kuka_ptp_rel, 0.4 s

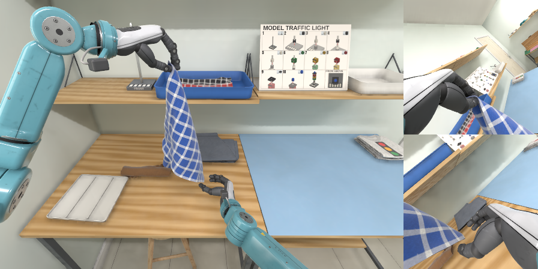R joints 25 11 -45 81 -35 -31 153, 586 -21 950, 60 77 -22, 74 -64 -19, 46, tips 15 17 124, 21 77 125, 4 78 125. L joints 76 24 -28 90 71 -65 -6, 588 72 1363, 40 -49 -77, -48 61 -63, 0, tips 15 -43 123, 21 -54 125, 4 -54 124. Torso joints 403. Base. Head 0 34. Camera 128 0 1478, 83 0 -56, 0 -100 0

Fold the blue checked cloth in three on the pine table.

R: PTP_REL {A1 2.41, A2 -3.37, A3 0.20, A4 -4.27, A5 -0.50, A6 0.41, A7 -0.39}
R: GRIP(45.5)
